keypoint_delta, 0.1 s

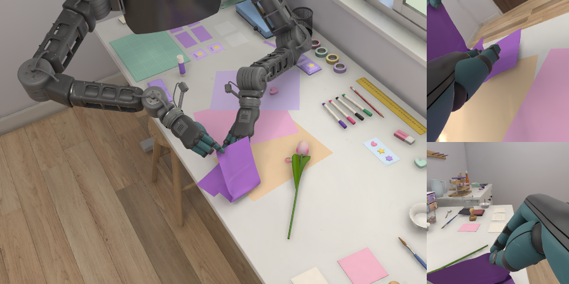R -97 1063 1018, 71 69 -14, 19 -37 -91, 0, tips 13 42 124, 16 53 126, 6 43 68, -10 41 61. L -33 1206 1139, 6 98 -17, 34 14 93, 30, tips 55 -104 74, 27 -143 97, 5 -154 102, -17 -142 101. Base. Camera 1953, -8 71 70, 99 11 0

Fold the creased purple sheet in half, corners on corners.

R500500500500502504501498496t502505499i501492497m500500501r500500501 L471507482499499498507501505t500500500i500500500m500501500r500497496 B500500500
